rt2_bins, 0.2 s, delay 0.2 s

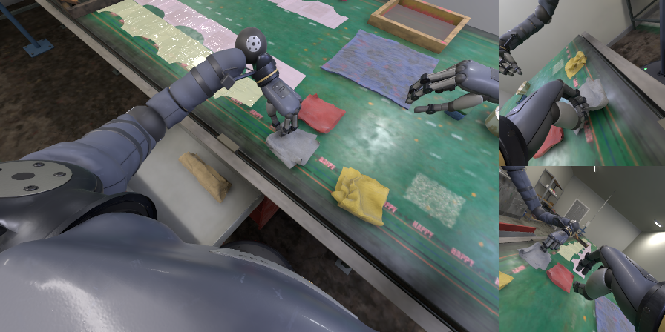R 566 -198 1011, 6 57 -82, 8 82 57, 21, tips 15 29 124, 23 65 125, 6 65 125, -10 40 66, -21 39 60. L 477 77 888, -5 -13 -99, 34 93 -14, 0, tips 17 -40 123, 23 -55 125, 6 -53 124, -10 -43 56, -22 -42 51. Base. Head 22 62. Camera 110 24 1348, 43 18 -88, 38 -93 0

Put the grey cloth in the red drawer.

0 128 128 128 128 128 128 200 128 128 128 128 128 128 128 128 128 128 128 128 128 128 128 128 127 131 128 128 128 255 128 128 128 128 128 128 128 128 128 128 128 128 128 128 128 128 128 128 128 128
